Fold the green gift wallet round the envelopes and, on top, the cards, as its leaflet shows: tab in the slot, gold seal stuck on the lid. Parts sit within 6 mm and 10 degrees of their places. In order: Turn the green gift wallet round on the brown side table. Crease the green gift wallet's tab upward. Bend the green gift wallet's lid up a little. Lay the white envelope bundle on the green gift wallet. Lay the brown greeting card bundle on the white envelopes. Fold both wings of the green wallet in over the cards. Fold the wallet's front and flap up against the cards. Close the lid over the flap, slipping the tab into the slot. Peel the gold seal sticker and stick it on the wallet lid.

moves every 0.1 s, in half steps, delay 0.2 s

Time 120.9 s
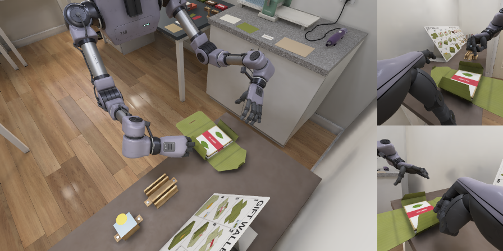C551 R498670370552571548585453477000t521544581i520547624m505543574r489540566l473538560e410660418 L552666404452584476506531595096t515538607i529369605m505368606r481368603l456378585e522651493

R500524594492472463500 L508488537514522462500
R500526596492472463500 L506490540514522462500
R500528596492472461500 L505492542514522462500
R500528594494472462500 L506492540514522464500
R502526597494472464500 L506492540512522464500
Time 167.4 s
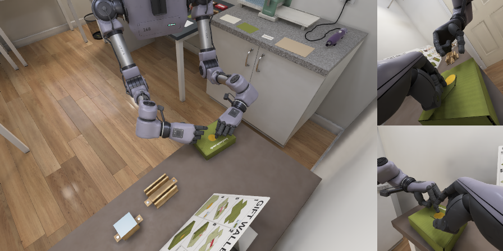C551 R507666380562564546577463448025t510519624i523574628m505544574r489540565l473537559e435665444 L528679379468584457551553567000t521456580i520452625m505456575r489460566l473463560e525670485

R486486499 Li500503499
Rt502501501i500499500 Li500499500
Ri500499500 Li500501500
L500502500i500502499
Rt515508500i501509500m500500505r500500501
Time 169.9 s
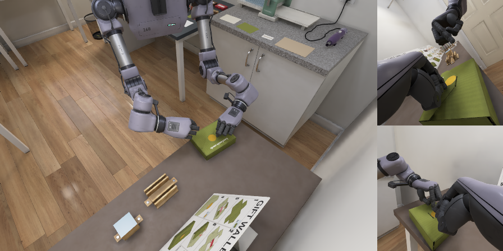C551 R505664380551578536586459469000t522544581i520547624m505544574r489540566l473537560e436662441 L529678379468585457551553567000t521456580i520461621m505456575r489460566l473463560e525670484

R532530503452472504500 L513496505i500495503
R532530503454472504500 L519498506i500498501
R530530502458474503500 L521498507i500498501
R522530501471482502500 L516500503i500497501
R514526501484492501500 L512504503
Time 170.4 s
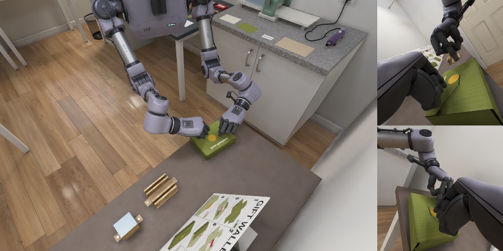C551 R513672379543589515590456507000t521544580i520546624m505544574r489540566l473537560e444658441 L532677380468585457551553567000t521456580i520456624m505456575r489460566l473463560e528669485

R506524499 L509504504
R504522499 L509504504
R507512497500500500500 L506506501
R509504496 L502508498
R509500496 L500508500
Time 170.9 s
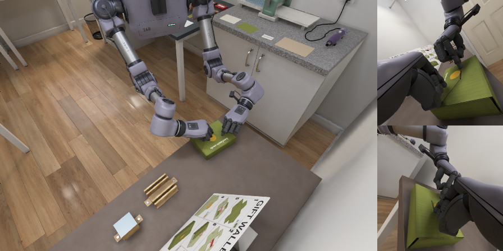C551 R516679379542591508589458517000t521544580i520546624m505544574r489540566l473537560e447657442 L535677381468585457551553567000t521456580i520454624m505456575r489460566l473463560e531669486

R509500498 L500508500
hold
hold
Li500498501
Ri500502501
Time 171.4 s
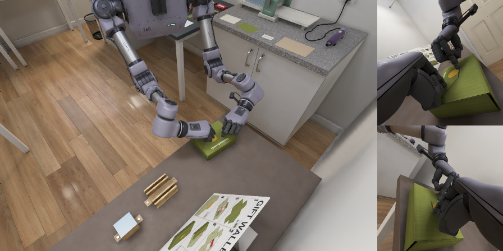C551 R517678378542591508589458517000t521544580i520546624m505544574r489540566l473537560e448656441 L535679380468584457551553567000t521456580i520454624m505456575r489460566l473463560e531669486

hold
Li500498501
Ri500502501
R500502502
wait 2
R502500500
R504500499
R507502497
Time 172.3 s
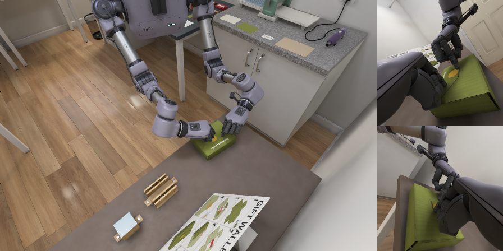C551 R517678379542591508589457517000t521544580i520547625m505544574r489540566l473537560e448656442 L535679380468585457551553567000t521456580i520453624m505456575r489460566l473463560e531669486

hold
R502500498
Li500497501
hold
hold
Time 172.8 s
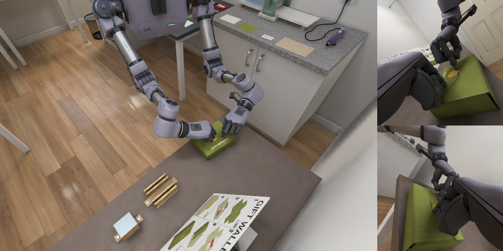C551 R518678378542591508589458517000t521544580i520547625m505544574r489540566l473537560e448656441 L535679380468585457551553567000t521456580i520453625m505456575r489460566l473463560e531669486

R500490500
R498478502500500498500
R485464501499500484500i500501500
R471458502500500469500i500501500
R459454501500498461500i500501500 Li500499500
R461454502500498461500i500502501
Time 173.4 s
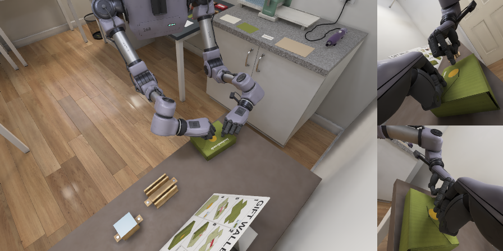C551 R517673378549587507585451517000t521544580i520546624m505544574r489540566l473537560e447657441 L535679380468585457551553567000t521456580i520452625m505456575r489460566l473463560e531669486

R475470503500500473500i500502501
Li500497501
hold
hold
hold
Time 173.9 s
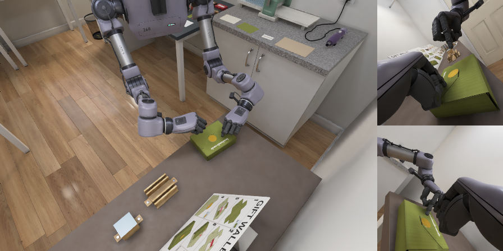C551 R511665379566574507573434517000t521544580i520547625m505544574r489540566l473537560e436663442 L535679380468585457551553567000t521456580i520453625m505456575r489460566l473463560e531669486

hold
Rt500501502i500503501
Rt499499516i501517504
Rt497482537i503533504
Rt495454541i505549500
Rt496450526
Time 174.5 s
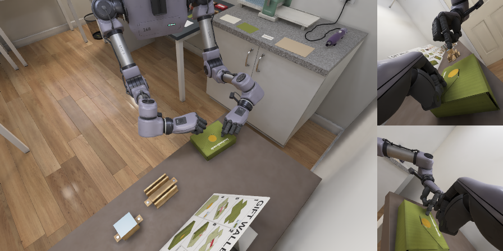C551 R511665379566574508573433517000t520542598i522562628m505544574r489540566l473537560e436663442 L535679380468585457551553567000t521456580i520452625m505456575r489460566l473463560e531669486

Rt497463507
Rt499482498i501511497
Rt499492498 Li500499500
hold
Li500498500
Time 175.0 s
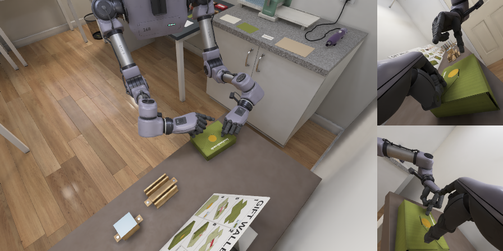C551 R511665379566574508573433517069t515489624i526603625m505544574r489540566l473537560e436663442 L535679380468585457551553567000t521456580i520453625m505456575r489460566l473463560e531669486

R502500500t500504501i500496501 Li500497501
R506500501t500507501i499492501
R510502502t500510501i499490500
R510502502t500511501i499490500
R510502502t500511500i499490500
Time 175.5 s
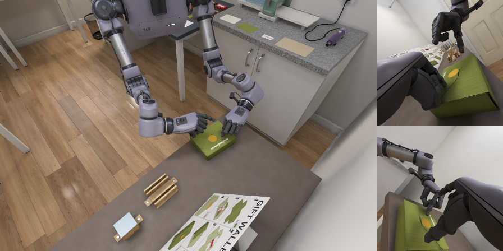C551 R512665379566574508573433517062t515493624i525597626m505544574r489540566l473537560e436663442 L535679380468585457551553567000t521456580i520453625m505456575r489460566l473463560e531669486

R510502502t500511500i499490500 Li500497500
R508504502t500511500i499489500
R506506501t500511500i499490500
R506506501t500510500i499489500 Li500495501
R505508503t500509500i499489500
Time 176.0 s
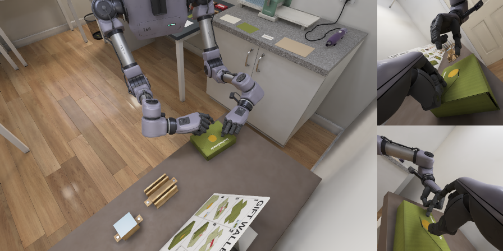C551 R515666380566574508573433517034t515512625i523580626m505544574r489540566l473537560e438662442 L535679380468585457551553567000t521456580i520453624m505456575r489460566l473463560e531669486

R505508503t500508500
R506510501t500508500i500494500 Li501494501
R506508501t500499499i500496499
R504508501t500504499i499491498m500500498r500500498l500501499
R504510501t500502500i500498500m500500499r500500499 Li501494501
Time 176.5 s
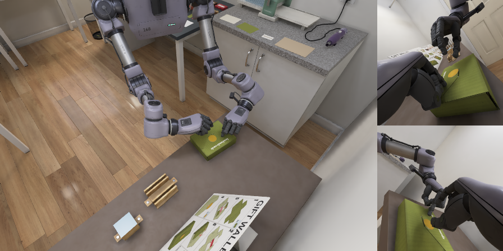C551 R516668380566574508573433517017t515523625i522568626m505544574r489540566l473537560e439662443 L535679380468585457551553567000t521456580i520452625m505456575r489460566l473463560e531669486

R504510501m500500501
R506508501t500500501m500500501r500500501l500500501 Li501494501
R504508501t500504499i500497499l500499500 Li501494501
R504510501t500502500i500501500l500500501 Li501494501
R504510501 Li501494501
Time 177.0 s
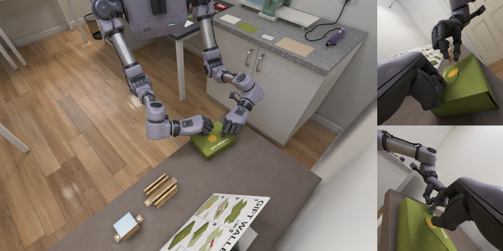C551 R518670380566574508573433517013t515525625i522564625m505544574r489540566l473538559e440662443 L535679380468585457551553567000t521456580i521451625m505456575r489460566l473463560e531669486

R504508501
hold
hold
hold
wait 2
R505500497510502510500
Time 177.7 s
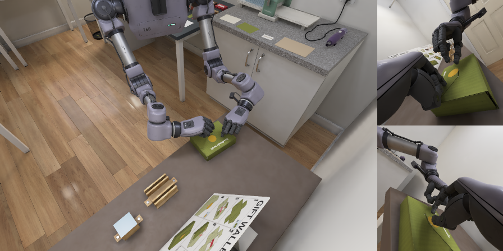C551 R518672380566574508573433517012t515527624i522566626m505544574r489540566l473538560e440662444 L535679380468585457551553567000t521456580i521451625m505456575r489460566l473463560e531669486

R507502495520506521500
R511500494524506524500
R511502494523506525500
R510502492523508525500
R510502492523508525500
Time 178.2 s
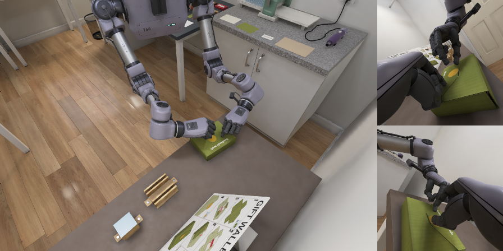C551 R520673380556581516581442506012t515527624i522566626m505544574r489540566l473538560e443659442 L535679380468585457551553567000t521456580i521450625m505456575r489460566l473463560e531669486

R510504494522506523500
R507506495517504518500
R505508497510504510500
R502508498503502505500
hold
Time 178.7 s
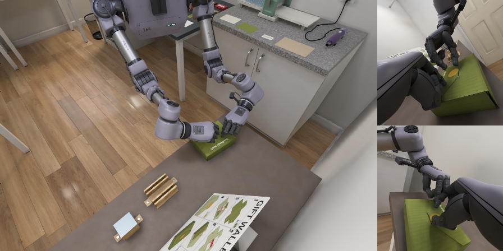C551 R521674379541586530591460492012t515527624i522566626m505544574r489540566l473538560e449652437 L535679380468585457551553567000t521456580i521450625m505456575r489460566l473463560e531669486

R500502500500500500500
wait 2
R500504500
R500506500 L500502500
R500506500
R500506500
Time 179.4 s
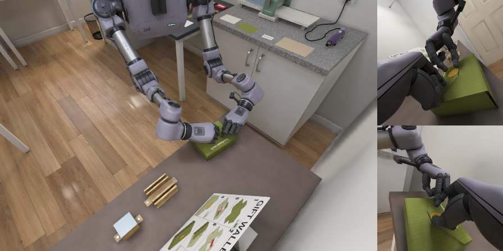C551 R522675379540587530591460491012t515527624i522566626m505544574r489540566l473538560e449652437 L535679380468585457551553567000t521456580i521450625m505456575r489460566l473463560e531669486

Li500496501
R504504501t499500500
R506502501
R506502501
R506502499t498499500
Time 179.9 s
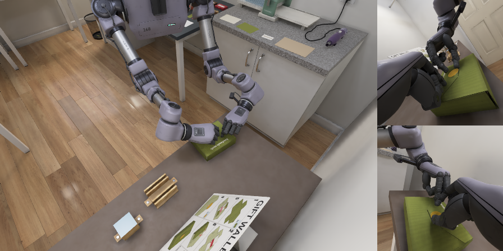C551 R522676378540587530591461491011t516528624i522566626m505544574r489540566l473538560e449652437 L535679380468585457551553567000t521456580i521450625m505456575r489460566l473463560e531669487

R506502499
Rt498498500
hold
Rt499497501 Li500497500
hold
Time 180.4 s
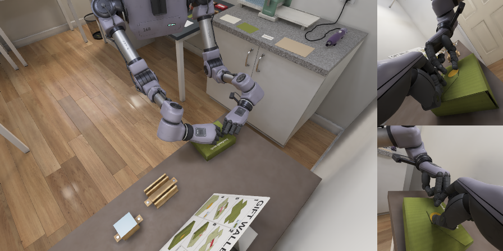C551 R523676378540587530591460491011t515528624i522566626m505544574r489540566l473538560e450651437 L535679380468585457551553567000t521456580i521451625m505456575r489460566l473463560e531669487

hold
R502498500
R500492502500498500500
R496492501495494503500t499497500 Li500497500
R490494500493490505500t500499500
R491500502495492503500t501501500
R493504503497494503500
R496504501498496502500
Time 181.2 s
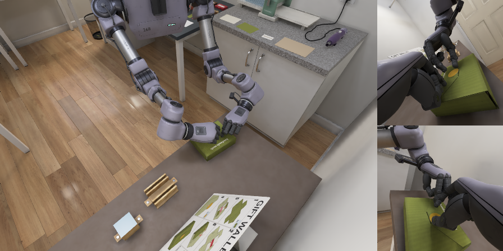C551 R522675378538588529592462496014t514525625i522566626m505544574r489540566l473538560e450650436 L535679380468585457551553567000t521456580i521451625m505456575r489460566l473463560e531669486

hold
R500500500
Li500496501
hold
R502502498
R503502497
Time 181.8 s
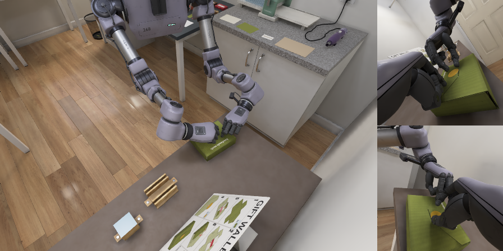C551 R521675379536589528593463499013t515527625i522566626m505544574r489540566l473538560e450650436 L535679380468585457551553567000t521456580i521451625m505456575r489460566l473463560e531669486

R502504498
R500506498
R500508500
R500508500 Li500496501
R502508502t499500500
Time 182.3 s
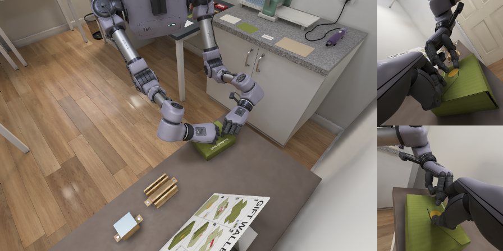C551 R521676378536589528593463499012t515527625i522566626m505544574r489540566l473538560e450649435 L535679380468585457551553567000t521456580i521451625m505456575r489460566l473463560e531669486

R503506503
R505506503t498499500
R506506501t497499500
R506508501 Li500495501
R506508501
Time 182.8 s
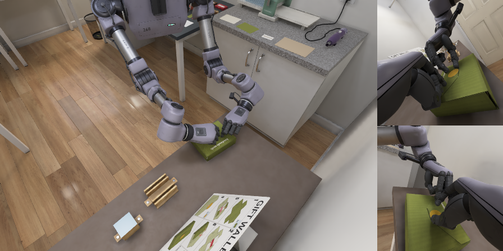C551 R521676378535589528593463499012t516527625i522566626m505544574r489540566l473538560e450649435 L535679380468585457551553567000t521456580i521451625m505456575r489460566l473463560e531669487

hold
Rt496499499
hold
hold
R502504502t497499500 L500504502
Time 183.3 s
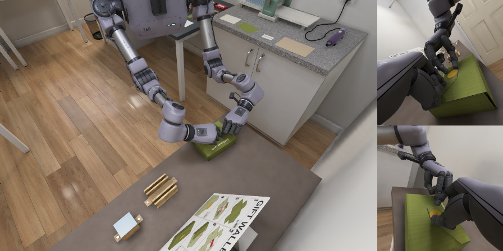C551 R522676378535589528593463499012t516527624i522566626m505544574r489540566l473538560e450648435 L535679380468585457551553567000t521456580i521451625m505456575r489460566l473463560e531669487

R502502502t497499501 L500506500
R504502501 L500506500
hold
R504504501
R506504501
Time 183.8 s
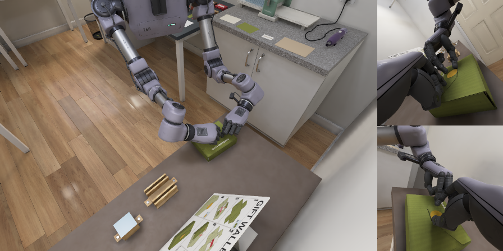C551 R522676378535589528593463499013t515527624i522566626m505544574r489540566l473538560e451648435 L535679380468584457551554567000t521456580i521450625m505456575r489460566l473463560e531669487

Rt498501500
R506506501
Rt498503500
Rt497504500
hold
